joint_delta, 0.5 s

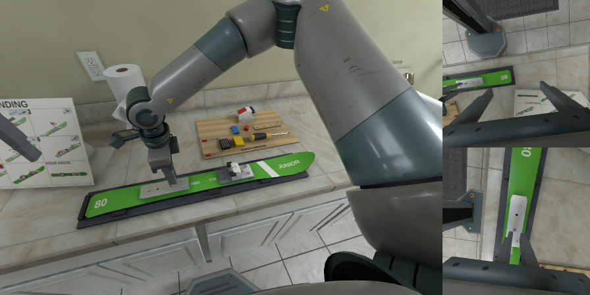R joints 116 4 -114 112 -72 61 7, 458 68 76, 0 0 -100, 100 1 0, 20. L joints 123 67 -92 120 -64 108 -123, 439 376 274, 0 0 -100, 0 100 0, 128. Torso joints 712. Base. Head -14 46. Camera 133 -15 525, 67 -16 -72, -23 -97 0

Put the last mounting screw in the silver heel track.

R517667467519504540350500 L500501500500500500499500 B500500500 E500499
